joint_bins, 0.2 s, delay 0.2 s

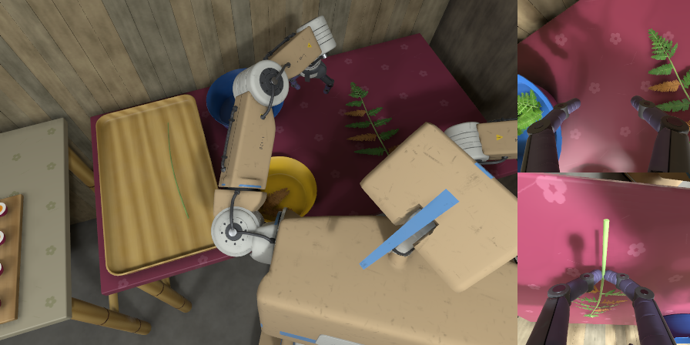R joints 123 11 -114 120 -55 -10 75, 403 -66 43, 35 22 -91, -53 85 0, 0, tips 0 -10 146, 0 7 146. L joints 121 8 -130 52 -62 33 -132, 597 219 104, 25 -5 -97, -4 -100 4, 72, tips 0 47 146, 0 -41 147. Torso joints 328. Base. Camera -167 151 949, 46 16 -88, 23 -97 -6

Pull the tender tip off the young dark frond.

126 110 134 129 124 123 145 0 128 128 128 128 128 128 122 117 122 116 133 134 126 135 128 127 128 128 128 128 128 128 128 128
